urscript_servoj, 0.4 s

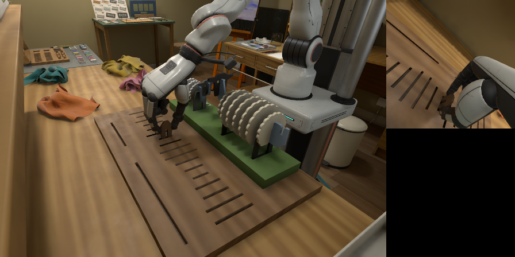R joints -7 15 112 -34 21 24, 675 56 61, 0 -10 -99, 100 1 0, 15, tips 21 39 176, 22 88 178, 9 63 98, -14 57 87, -30 57 78. Torso joints 417. Camera 912 583 405, -45 -72 -52, -86 52 3
servoj([-0.1242, 0.2661, 1.9476, -0.5913, 0.3726, 0.4129])
rq_move(226)
set_thumb([0.021, 0.039, 0.176])
set_index([0.022, 0.088, 0.178])
set_middle([0.009, 0.063, 0.098])
set_ring([-0.014, 0.057, 0.087])
set_little([-0.030, 0.057, 0.078])
set_torso([0.417])

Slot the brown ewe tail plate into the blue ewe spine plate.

servoj([-0.1824, 0.1515, 1.9108, -0.5535, 0.5570, 0.3056])
rq_move(254)
set_thumb([0.023, 0.060, 0.171])
set_index([0.025, 0.070, 0.172])
set_middle([0.009, 0.063, 0.092])
set_ring([-0.015, 0.058, 0.081])
set_little([-0.030, 0.058, 0.073])
